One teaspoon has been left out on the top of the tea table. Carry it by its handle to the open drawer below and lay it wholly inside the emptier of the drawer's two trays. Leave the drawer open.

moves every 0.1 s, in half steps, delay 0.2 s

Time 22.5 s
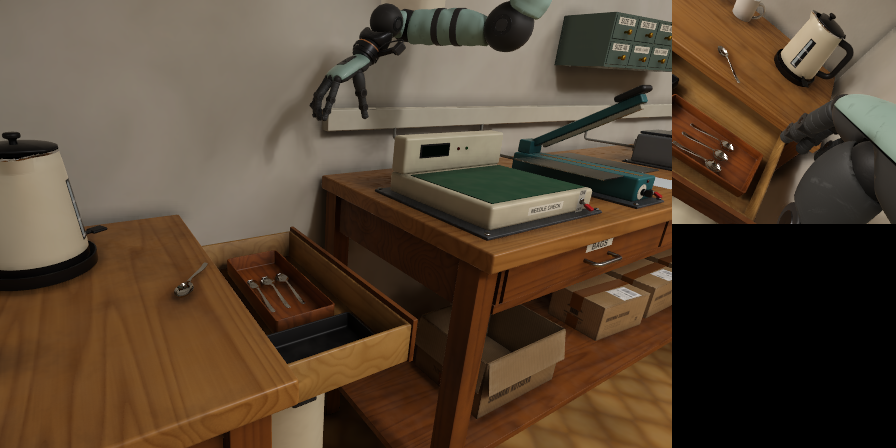C521 R508526503500600500414500449096t515488623i526605624m505606625r484606622l460602603e593477496

hold
B501495500
B504482500
B508467500
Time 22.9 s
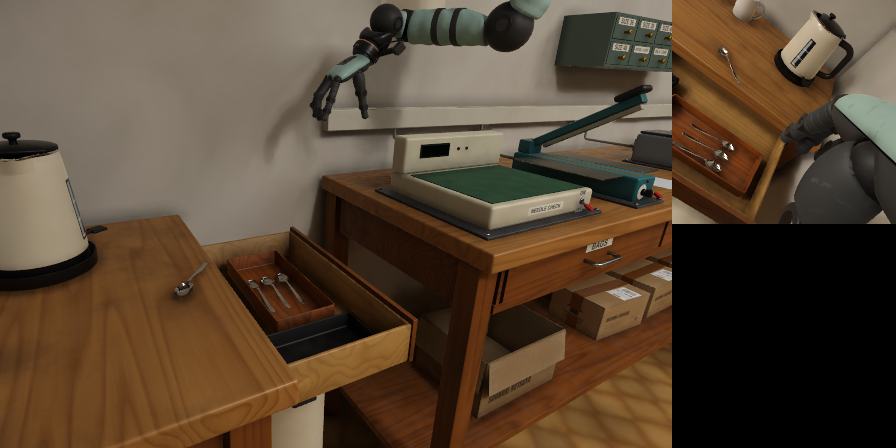C521 R508526503500600500414500449096t515488623i526605624m505606625r484606622l460602603e593477496

B510458501
B511456501
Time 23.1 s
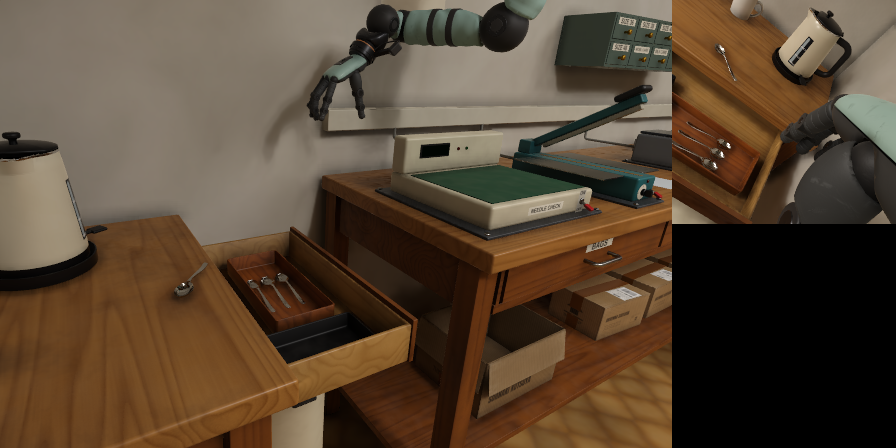C521 R505526507500600500414500449096t515488623i526605624m505606625r484606622l460602603e591477498

B509462500
B506475500
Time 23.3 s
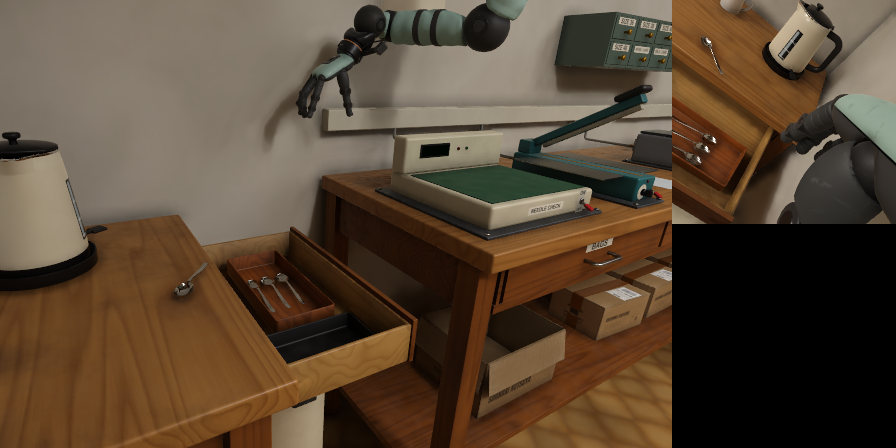C521 R497526514500600500414500449096t515488623i526605624m505606625r484606622l460602603e584477505

hold
hold
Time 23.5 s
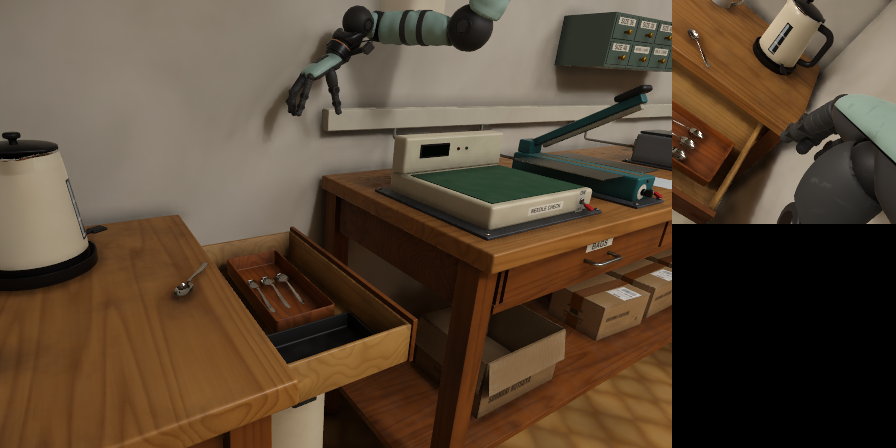C521 R491526520500600500414500449096t515488623i526605624m505606625r484606622l460602603e578477512

hold
hold
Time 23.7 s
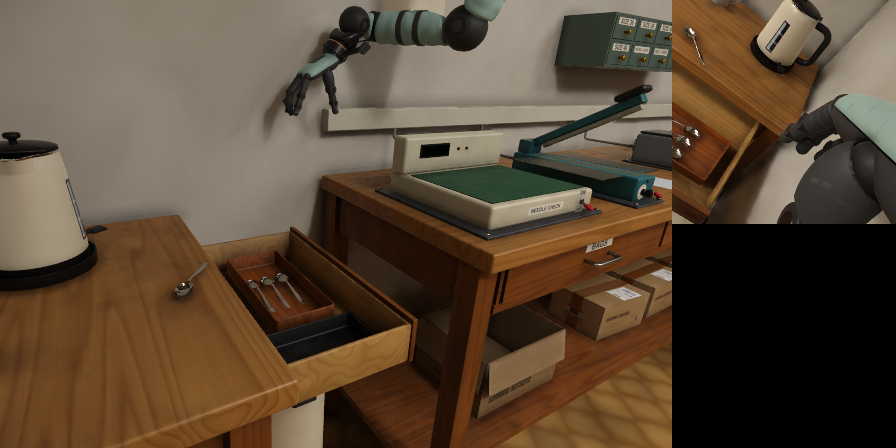C521 R491526521500600500414500449096t515488623i526605624m505606625r484606622l460602603e576477514

hold
hold
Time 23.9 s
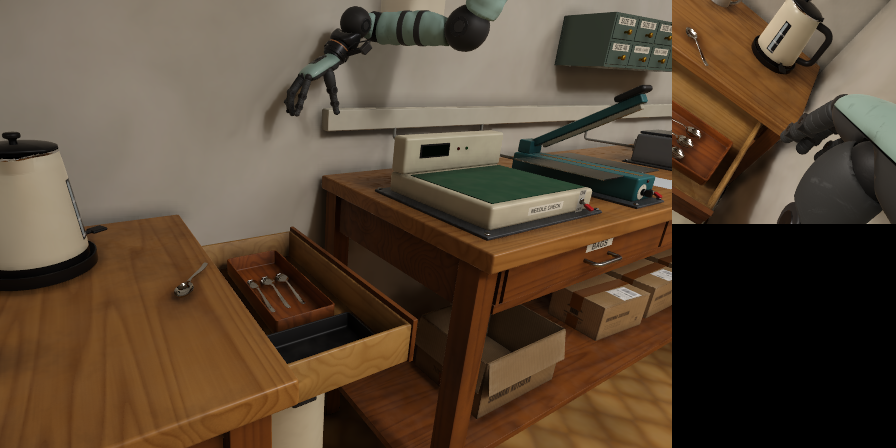C521 R491526520500600500414500449096t515488623i526605624m505606625r484606622l460602603e576477513

hold
Rm500497500
Rm500480498r501487501l501497502
Rm500453483r503461494l505476506
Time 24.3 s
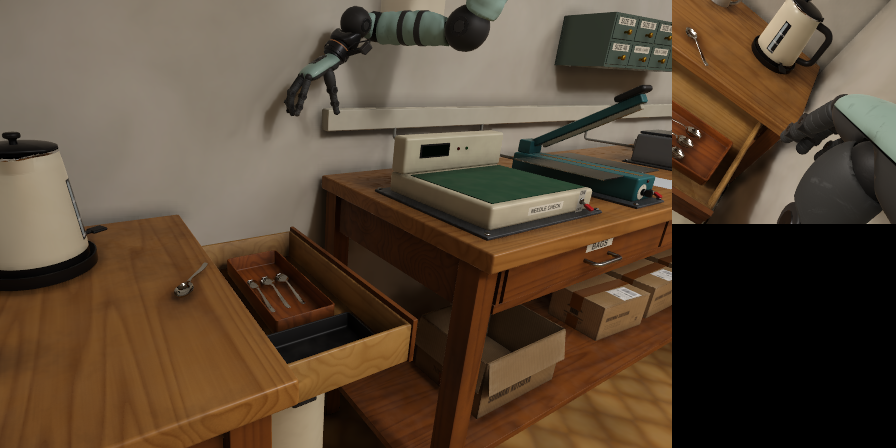C521 R491526520500600500414500449096t515488623i526605624m505606625r484606622l460602603e576477513

Ri500499500m500445459r505440468l511445493
Rm500462455r503450451l512441464
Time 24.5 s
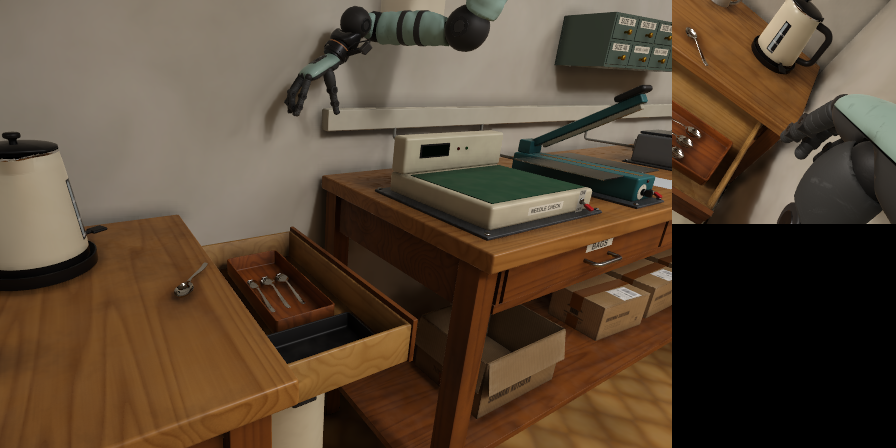C521 R491526520500600500414500449096t515488623i526605624m505592624r485597623l461599605e576477513

Rm500486468r501477454l506465452
Ri500501500m500497487
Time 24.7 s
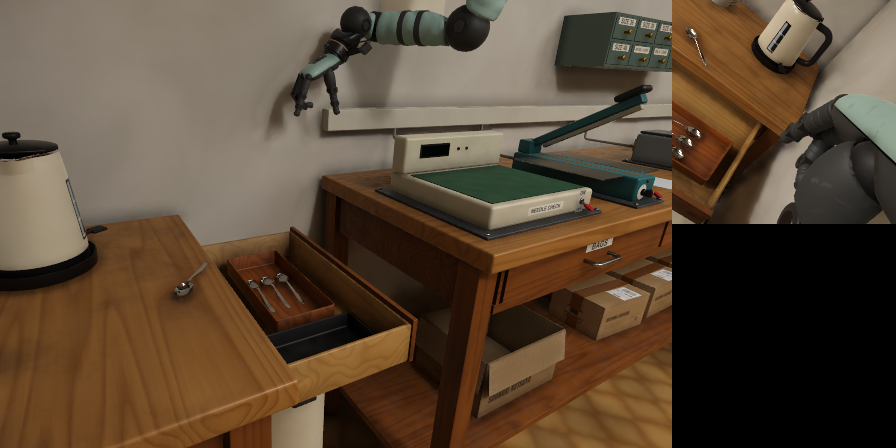C521 R491526520500600500414500449074t515488623i526604625m505550596r488551602l470558604e576477513

Rl500500489
Rt500501500i500497501r500500497l500501496
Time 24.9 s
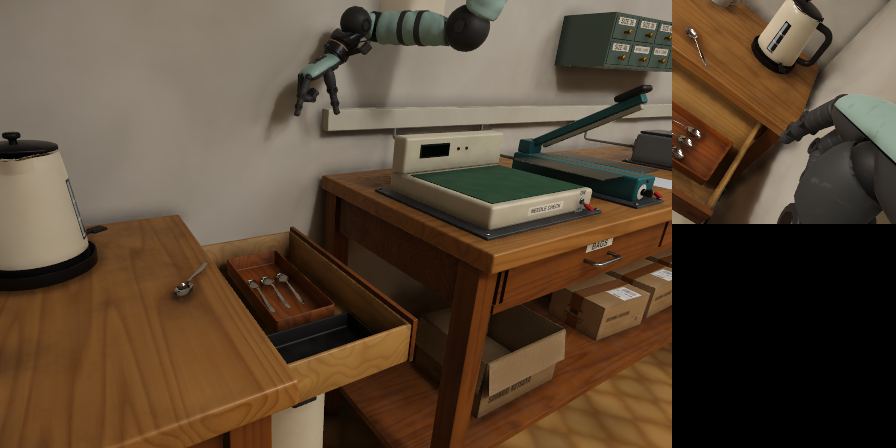C521 R491526520500600500414500449071t515488623i526604624m505544576r489540571l473536567e576477513

R492496474500506500500t500504501i499491501r500500499
R480488439498514500500t500507501i499489501
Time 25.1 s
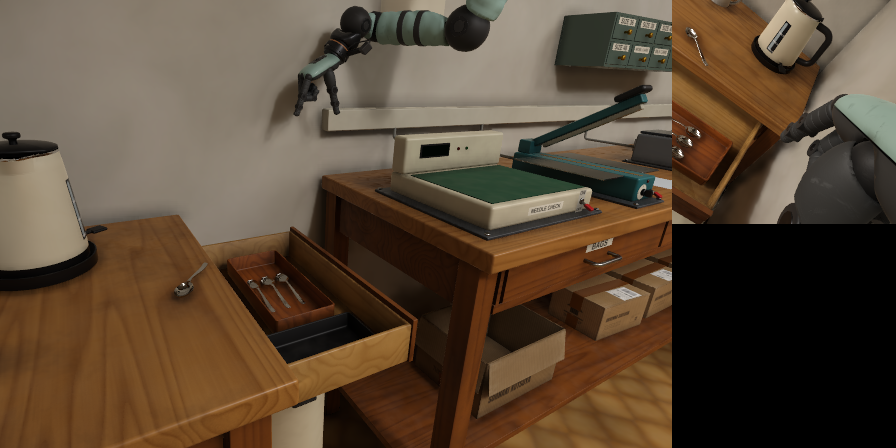C521 R491526520500600500414500449072t515488623i526605624m505543575r489540567l473537562e576477513

R472484414498518498500t500509501i499489500
R470482410498520498500t500510501i499490496
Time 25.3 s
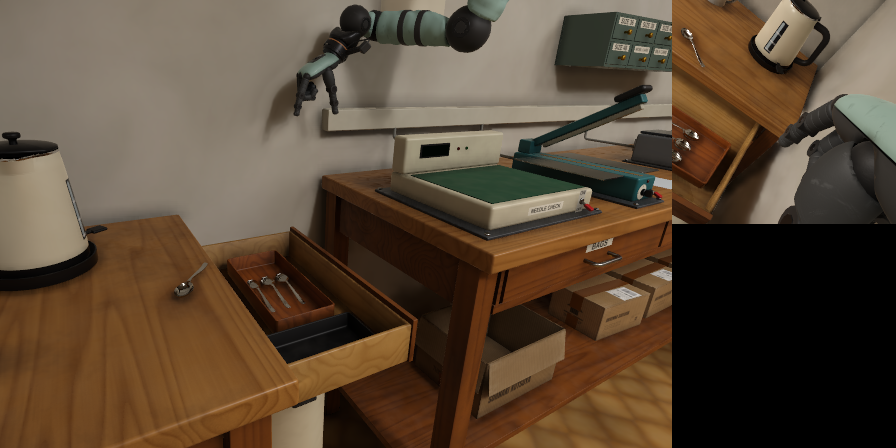C521 R490526516500600500412500452065t515490624i525598626m505543575r489540566l473538560e577477512

R468482408498522500500t500510498i499490491
R470482408498522500500t500511492i499490487
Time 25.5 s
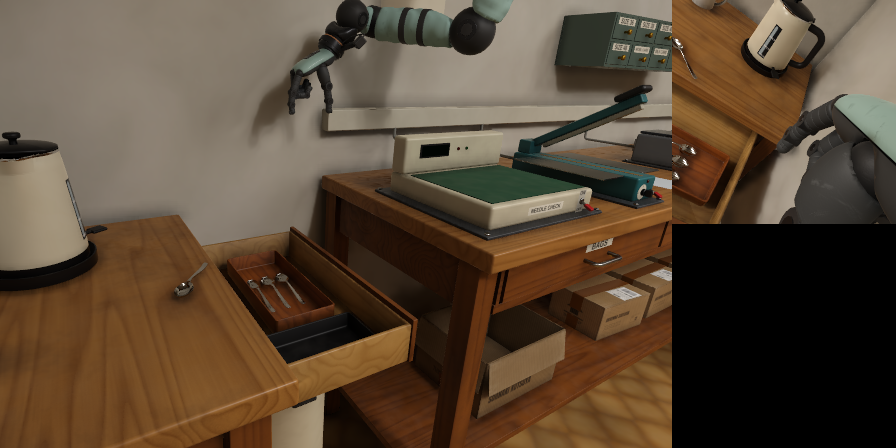C521 R486524506501600499409500458056t515497624i525591626m505543575r489540566l473538559e577479507

R470482406496520502500t500511488i499491488
R468482408498520502500t500510486i499491493
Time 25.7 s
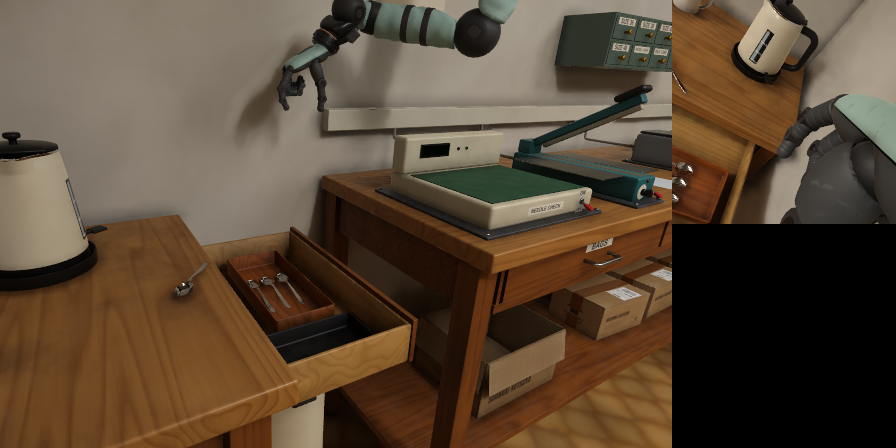C521 R483522496501600498406500467045t515504624i524583619m505543575r489540566l473538559e579480501

R470484414498520500500t500510491i499491497
R473484422498518500500t500510495i499494499
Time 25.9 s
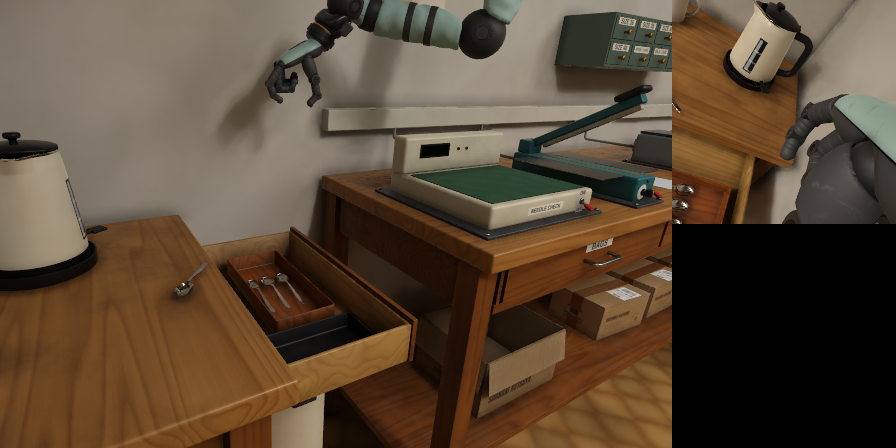C521 R479520485501600497403500474034t515511615i524577611m505543575r489540566l473538559e580481497

R477486429498518502500t500510499i499495500
R477486431498516502500t500505500i500496500
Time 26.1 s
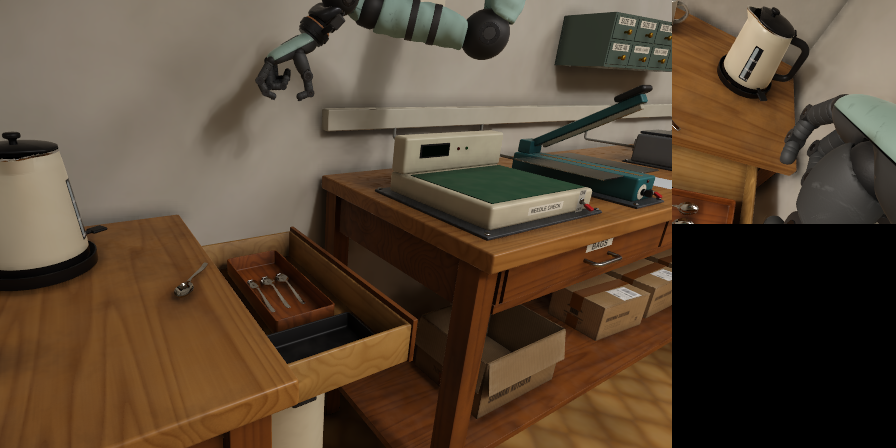C521 R476518476501600496402500481025t515518609i523571610m505543575r489540566l473538559e580481492

R478488435498516502500
R476486435498516502500
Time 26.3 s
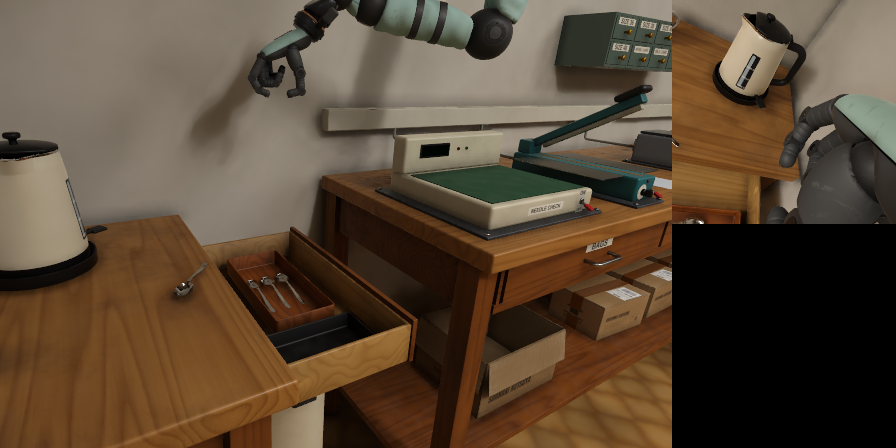C521 R473516468500600495401500488017t515524608i523569610m505543575r489540566l473538559e580481488

R475486430500516500500t500501500
R473486428500518500500
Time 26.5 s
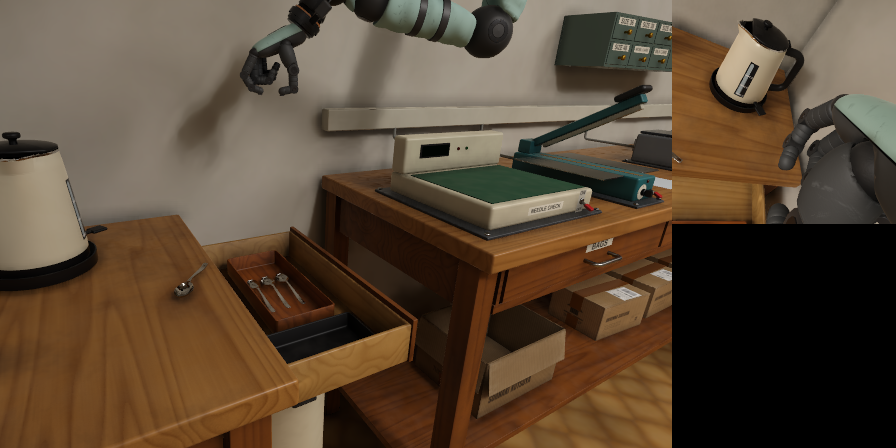C521 R471515460500600494400499494016t515524609i523567609m505543575r489540566l473538559e578481484

R473484420498520500500t500502500
R470484414498522500500t500501499i500497499m500500499r500500499
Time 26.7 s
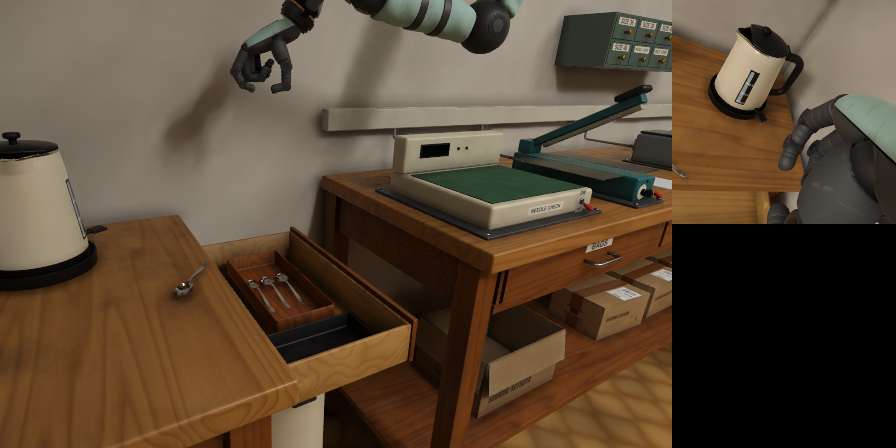C521 R468513452499600493400499499015t516525609i523566609m505543575r489540566l473538559e574479479

R468482408498522502500t500499500i500499500r500500499
R468482408498522502500t500501500i500501500r500499500
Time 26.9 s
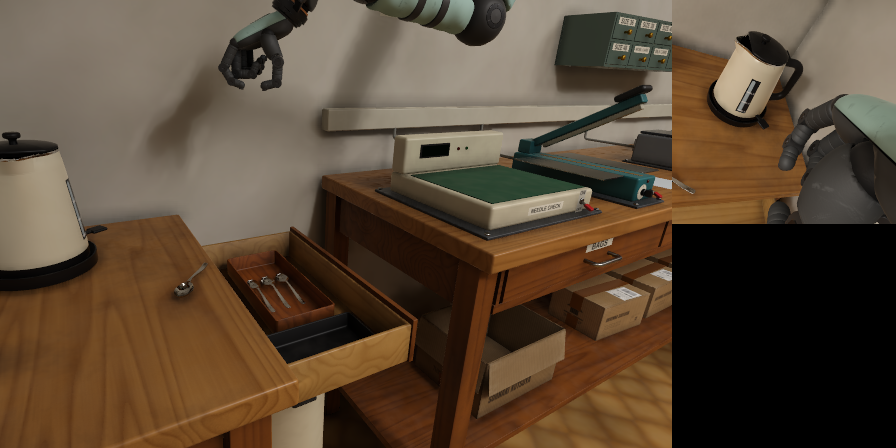C521 R465511443499600492400499507014t516526609i523566609m505543575r489540566l473538559e569476472

R468482408498522500500t500501500r500500501
R468480408498522500500i500501500
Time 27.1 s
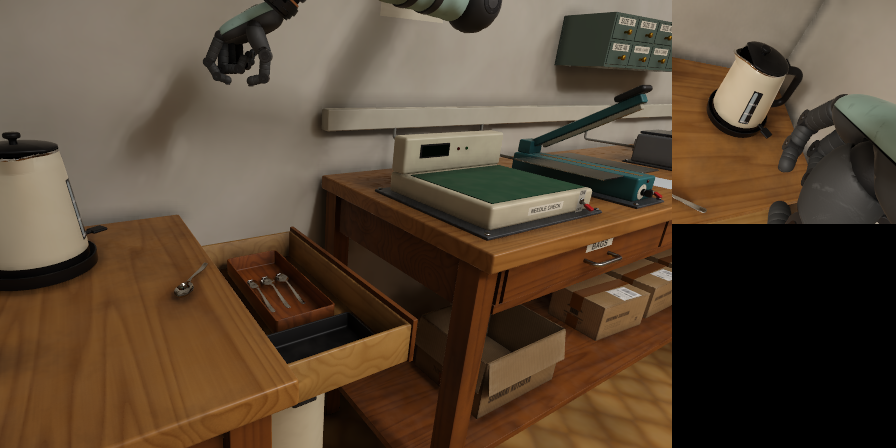C521 R461510432497600492401499516013t516526608i523565609m505543574r489540565l473538559e563471463

R470482412498522502500m500500501
R475484422500518502500
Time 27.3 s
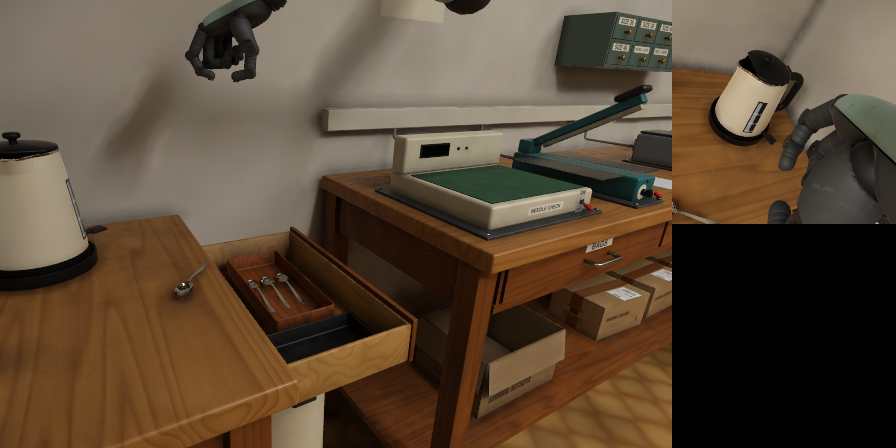C521 R457507422497600491403499524013t516527608i523566609m505543574r489540566l473538559e558464455

R485490451500510500500
R495498482
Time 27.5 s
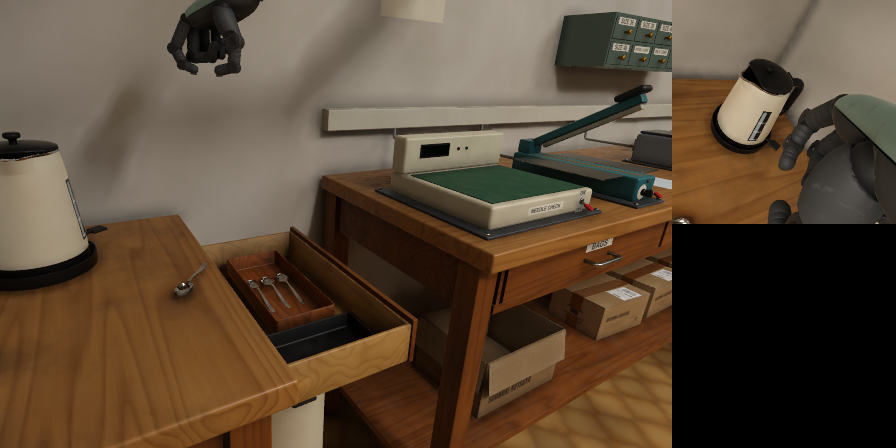C521 R454506412495599491405498532013t516527608i523566609m505543574r489540567l473538559e553456446

R500504502500502500500
hold
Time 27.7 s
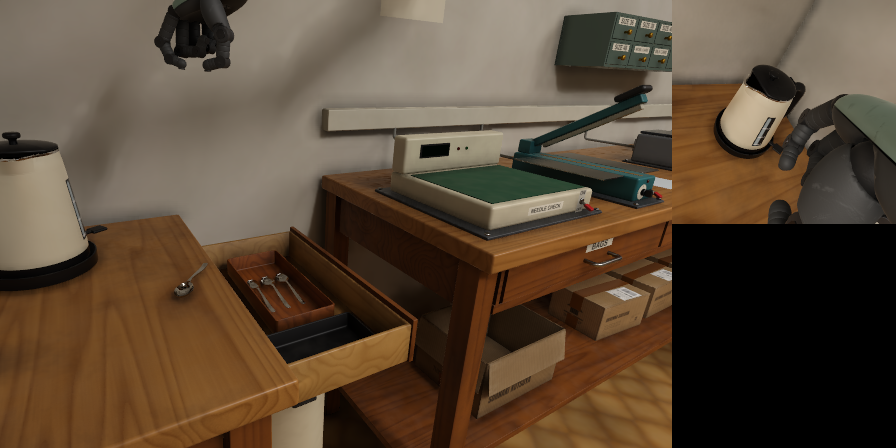C521 R453504408495599491406498535013t516527608i523566609m505543575r489540567l473538559e550449441

hold
R500504500
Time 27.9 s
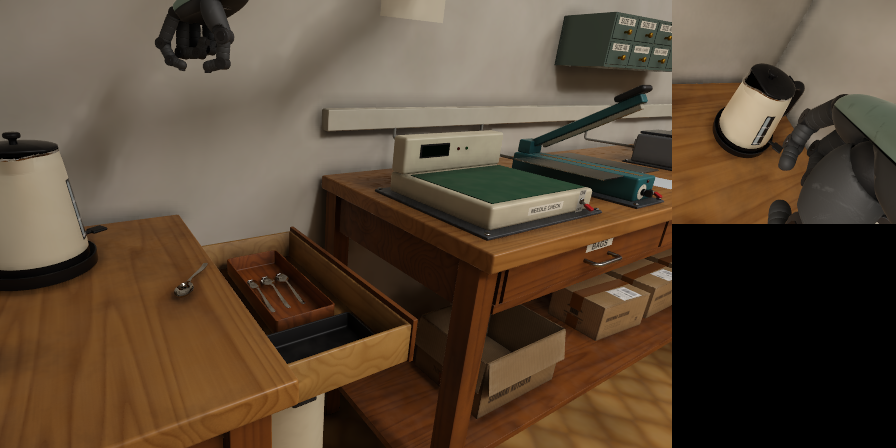C521 R453505408495599491406498535013t516527608i523566609m505543575r489540567l473538559e550448441

R500510500e500512502
R500520500e500522502
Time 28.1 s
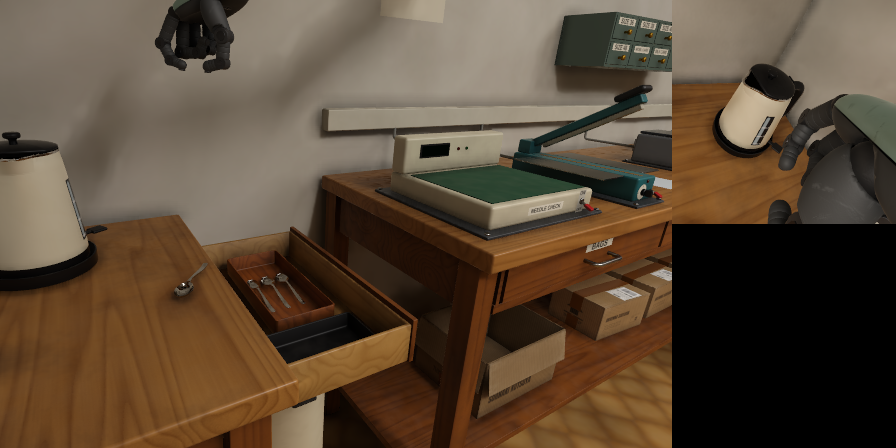C521 R453505408495599491406498535013t516527608i523566609m505543575r489540567l473538559e550448441

R502528502e500530502
R500534500e500536500
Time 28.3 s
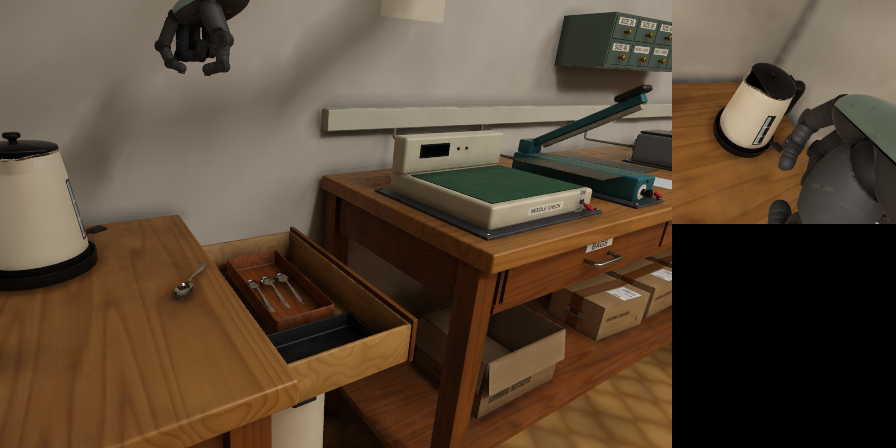C521 R453506408495599491406498535013t516527608i523566609m505543575r489540567l473538559e549449441

R500542500e500542500
R500546500e500544502
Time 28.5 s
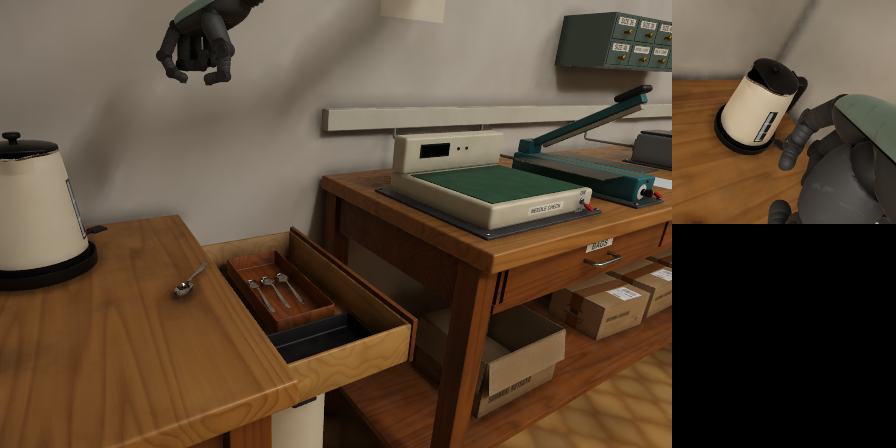C521 R453510408495599491406498535013t516527608i523566609m505543575r489540567l473538559e550453441

R500552500e500544502
R500548500e500544502
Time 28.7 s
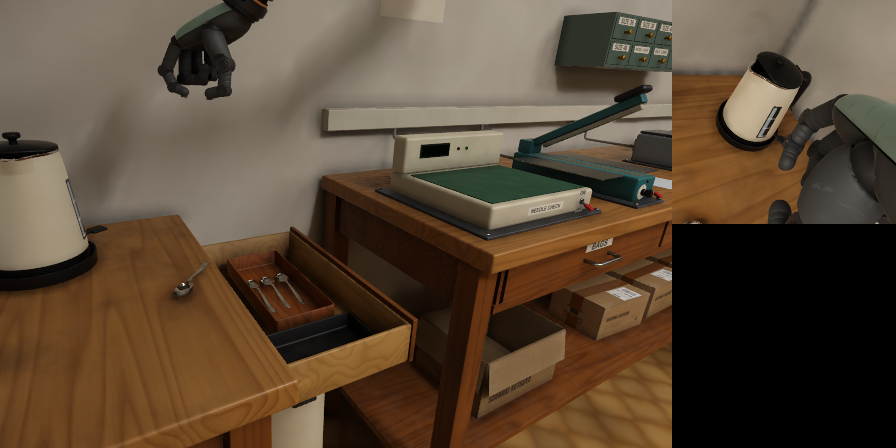C521 R453515408495599491406498535013t516527608i523566609m505543575r489540567l473538559e550457441

R500544500e500544502
R500540498e500542502
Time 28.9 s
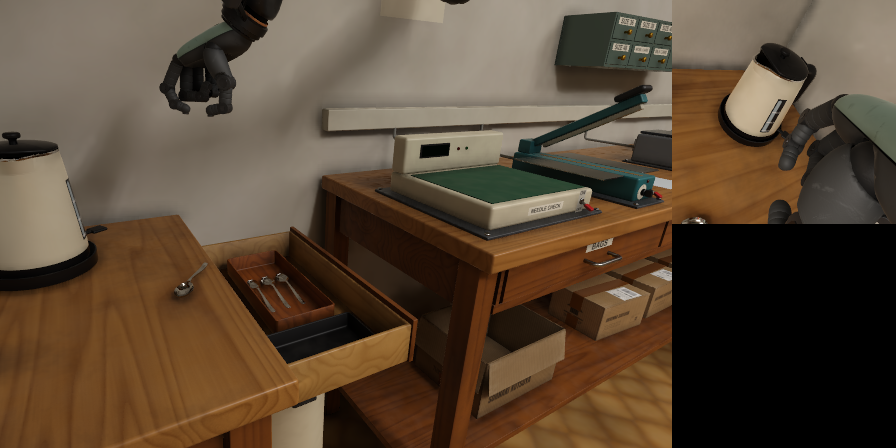C521 R453521408495599491406499535013t516527608i523566609m505543575r489540567l473538559e550462441

R500542500e500540502
R500538500e500540500
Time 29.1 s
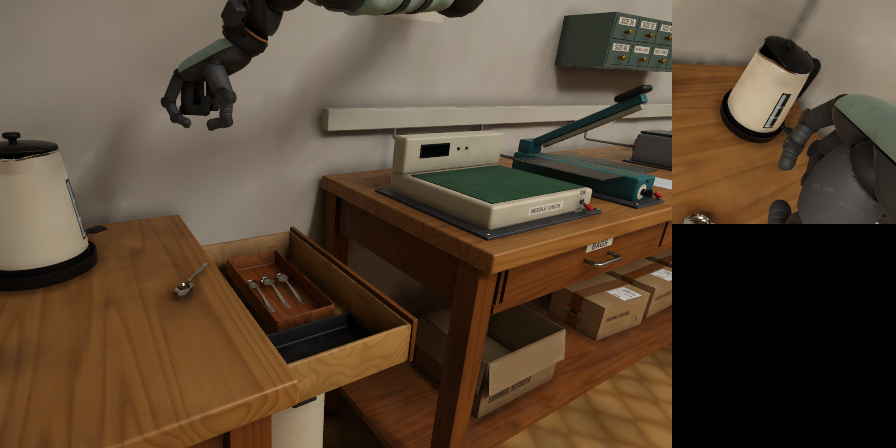C521 R453526408495599491406498535013t516527608i523566609m505543575r489540567l473538559e550467441

R500540500e500542500
R500542500e500542500
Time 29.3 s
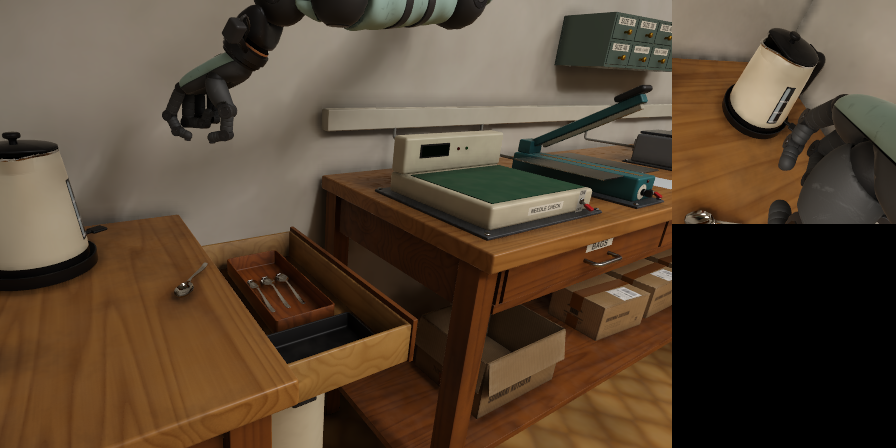C521 R453530408495599491406498535013t516527608i523566609m505543575r489540567l473538559e550472441

R500540500e500540500
R500540500e500540502
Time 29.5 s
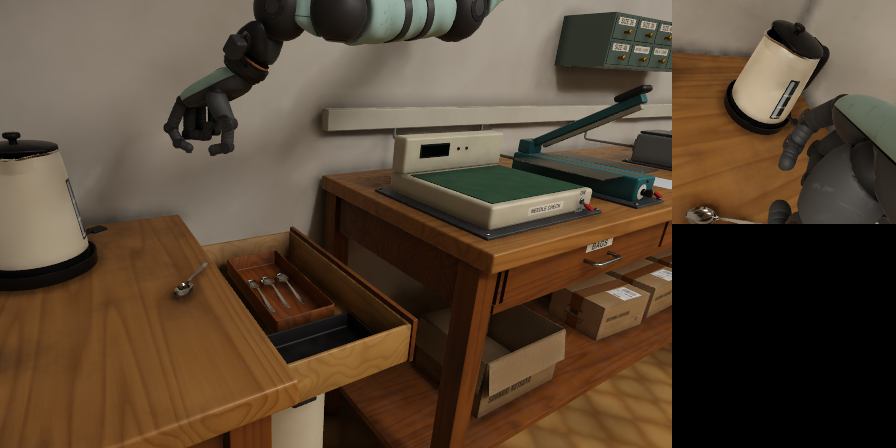C521 R453535408495599491406498535013t516527608i523566609m505543575r489540567l473538559e550476441

R500538500e500540500
R500538500e500540500
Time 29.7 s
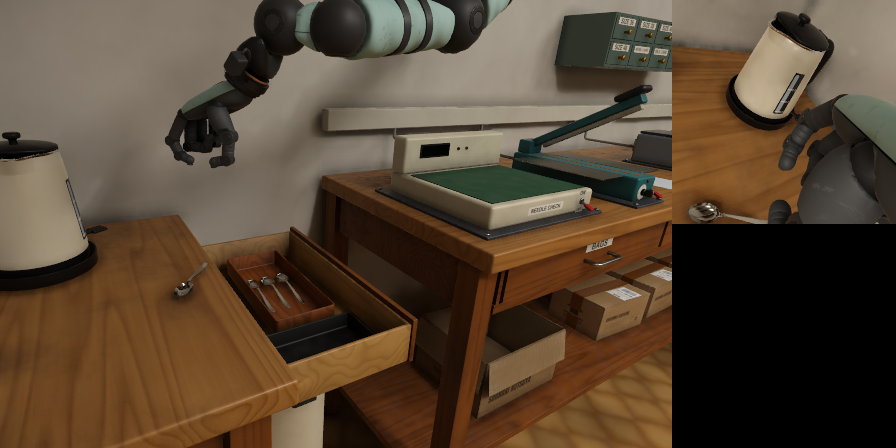C521 R453540408495599491406498535013t516527608i523566609m505543575r489540567l473538559e550481441

R498540500e500540500
R500542500e500542500
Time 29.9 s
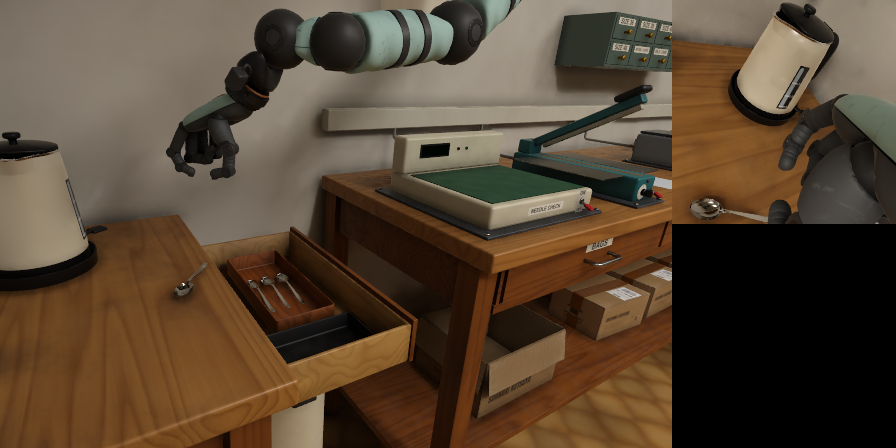C521 R453544408495599491406498535013t516527608i523566609m505543575r489540567l473538559e550485441

R500542500e500542500
R500542498e500542500
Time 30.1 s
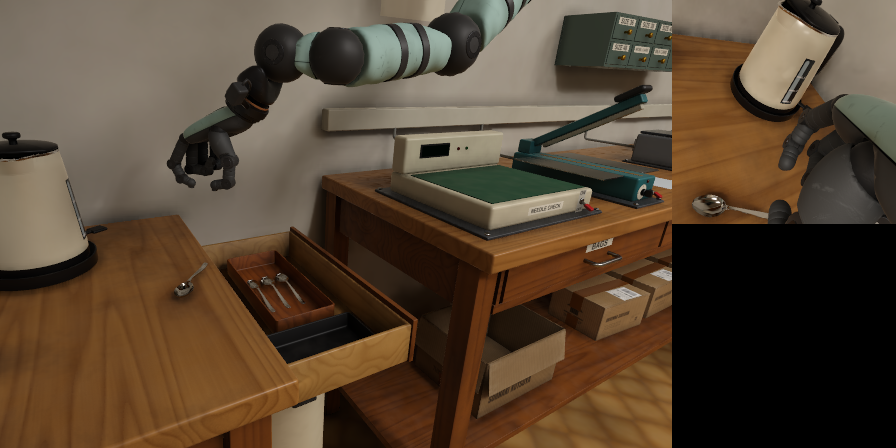C521 R453549408495599491406498535013t516527608i523566609m505543575r489540567l473538559e550490441

R500540500e500542500
R500540500e500542502
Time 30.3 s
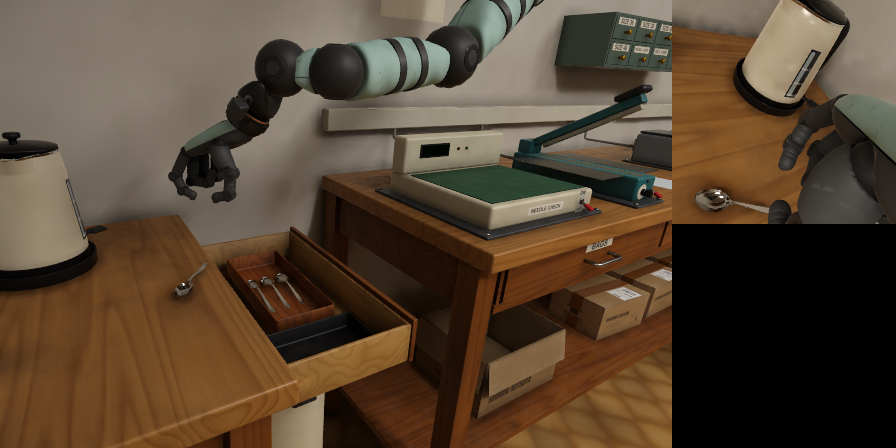C521 R453553408495599491406498535013t516527608i523566609m505543575r489540567l473538559e550495441

R500540500e500542502
R500540500e500542500
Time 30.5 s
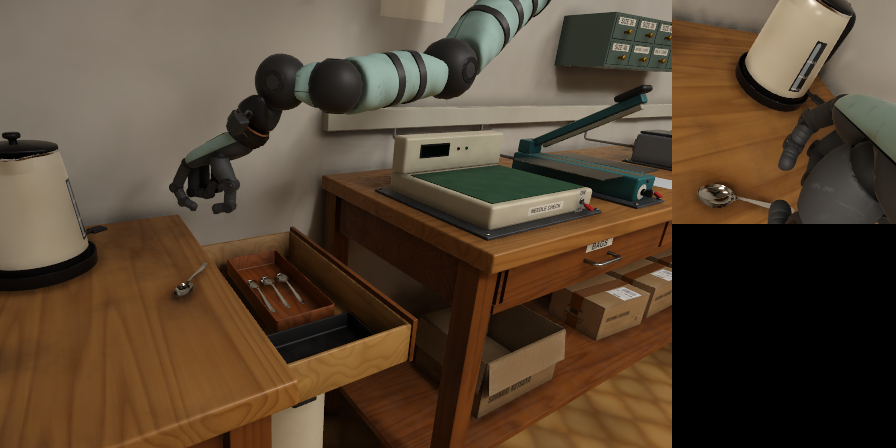C521 R453558408495599491406498535013t516527608i523566609m505543575r489540567l473538559e550499441

R500542500e500542500
R500544500e500542502
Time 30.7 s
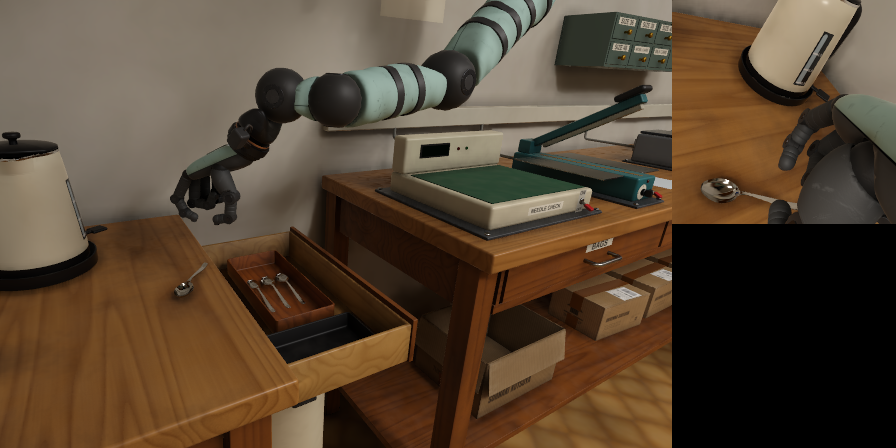C521 R453562408495599491406498535013t516527608i523566609m505543575r489540567l473538559e550504441

R500542500e500542502
R500536500e500540500
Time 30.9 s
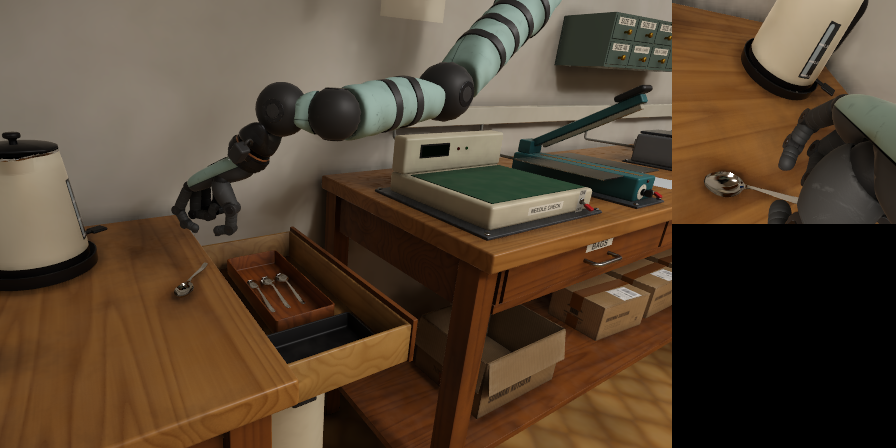C521 R453567408495599491406498535013t516527608i523566609m505543575r489540567l473538559e550509441

R500530500e500540500
R500524500e500532500
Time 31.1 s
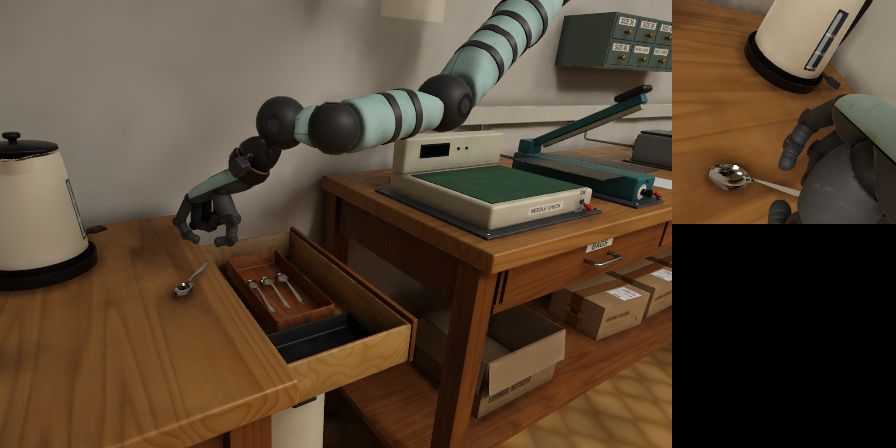C521 R453572408495599491406498535013t516527608i523566609m505543575r489540567l473538559e550513441

R500516500e500520500
hold
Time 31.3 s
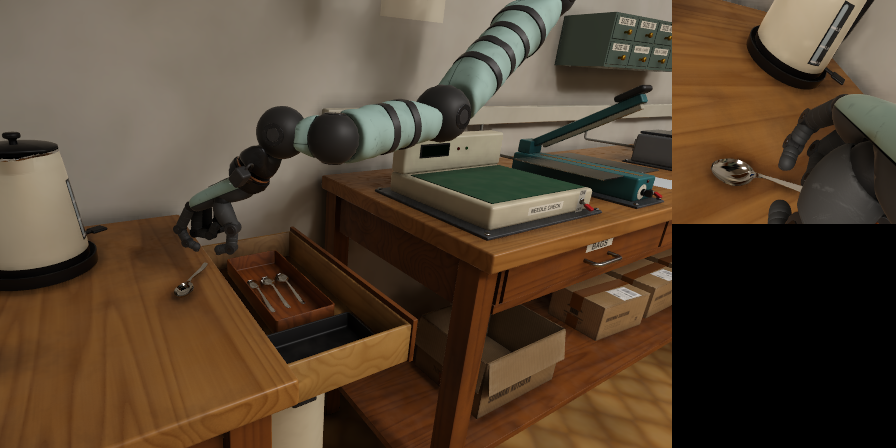C521 R453575408495599491406498535013t516527608i523566609m505543575r489540567l473538559e550518441

R500502500
hold
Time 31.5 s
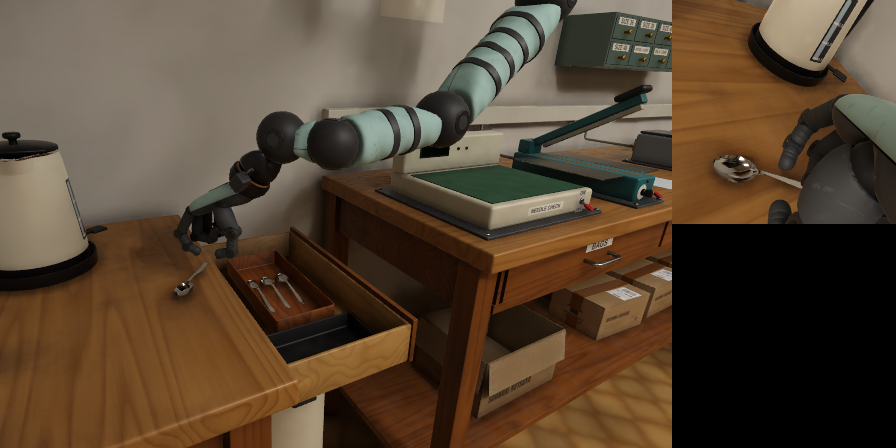C521 R453576408495599491406498535013t516527608i523566609m505543575r489540567l473538559e550520441

hold
R487516511
R473530522500498502500
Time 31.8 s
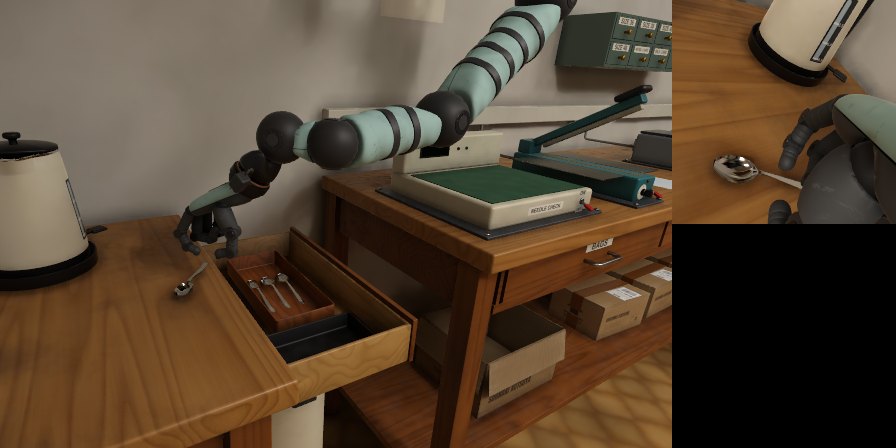C521 R453576408495599491406498535013t516527608i523566609m505543575r489540567l473538559e550520441

R464538530500498504500
R464542530500500504500
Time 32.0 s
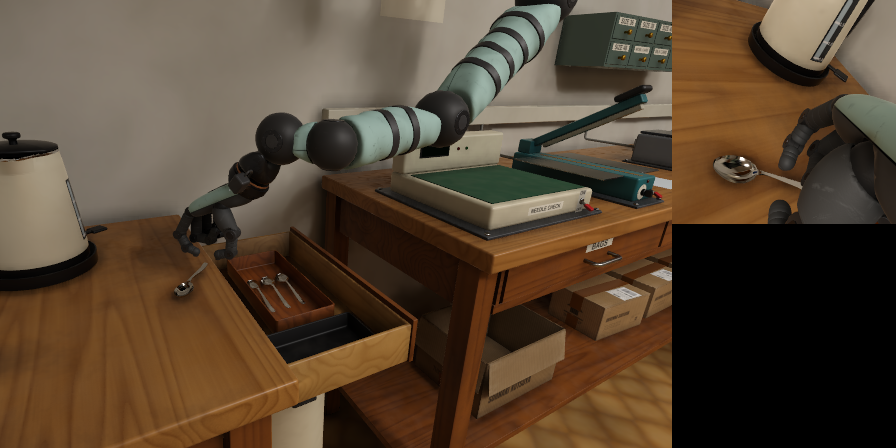C521 R452578409495599491406498535013t516527608i523566609m505543575r489540567l473538559e549520441

R473534522500500504500
R485528511
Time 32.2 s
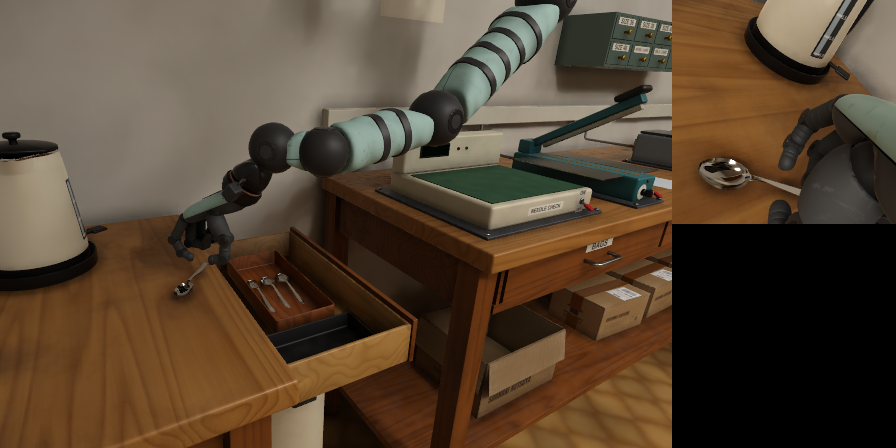C521 R448582412494599491406497534013t516527608i523566609m505543575r489540567l473538559e547520444

R494526504
R496524502
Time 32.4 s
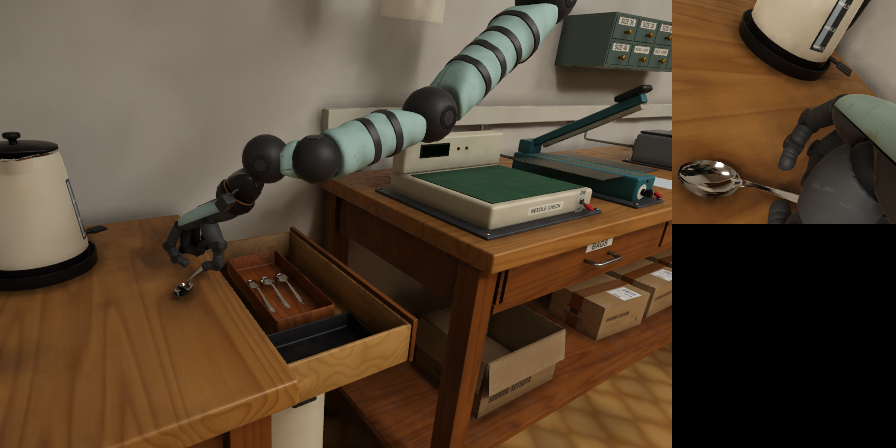C521 R444586415492599492406496534013t516527608i523566609m505543575r489540567l473538559e545519445

R500524500
R500522500
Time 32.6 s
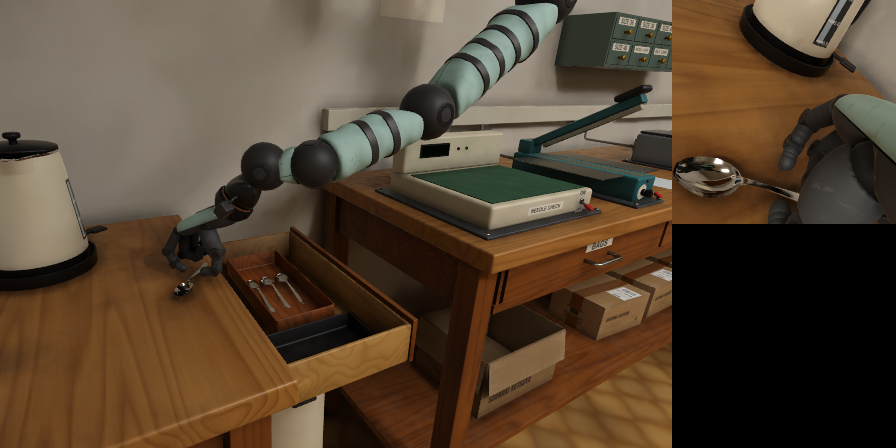C521 R444589416492599492406496534013t516527608i523566609m505543575r489540567l473538559e544518445

hold
R504514502502500500500t501500502
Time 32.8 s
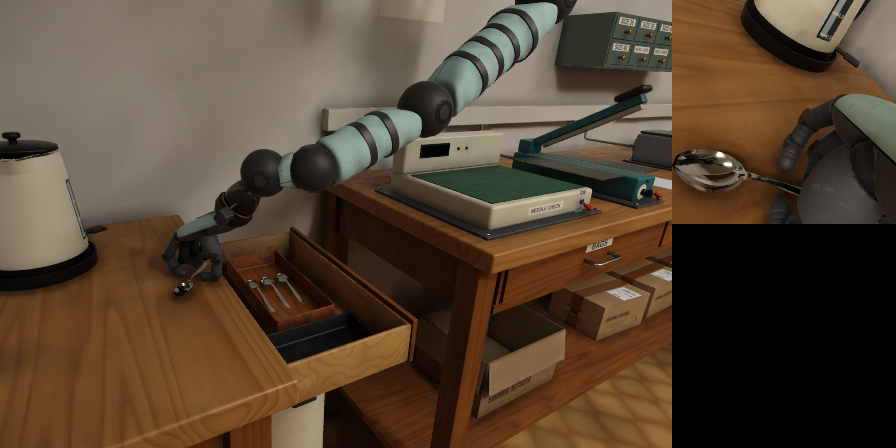C521 R443591416492599491406495534013t515527608i523566609m505543575r489540567l473538559e543517445

hold
Ri500498500m500500499r500500499
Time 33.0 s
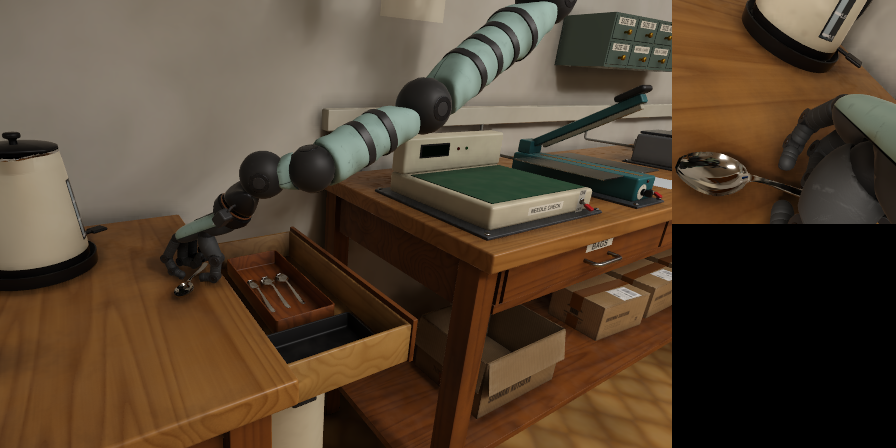C521 R443591415492599491406496534013t515527607i523566609m505543575r489540567l473538559e542515445

R506512504t501503501i499496499m500500497r500500497l500500498
R504504504t502507500i500493497
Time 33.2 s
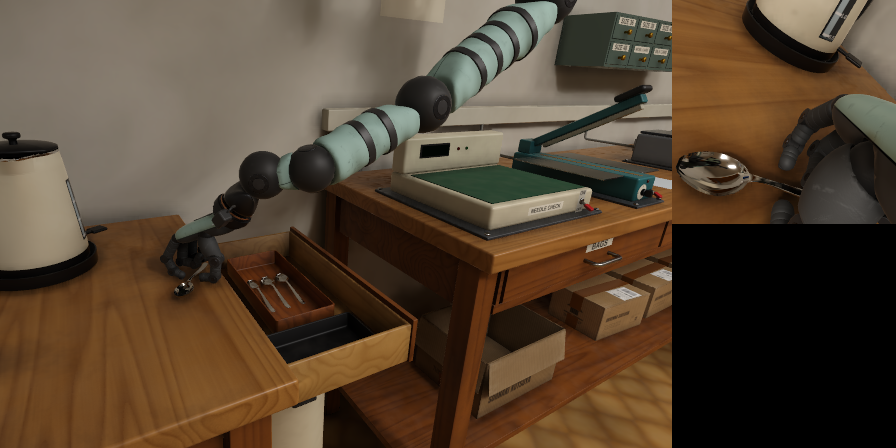C521 R443592415492599491406495534013t515527606i523566609m505543575r489540567l473538559e542515444

R504496504t502508499i500493497m500500497r500500497l500500497
R502494504t501507499m500500497r500500497
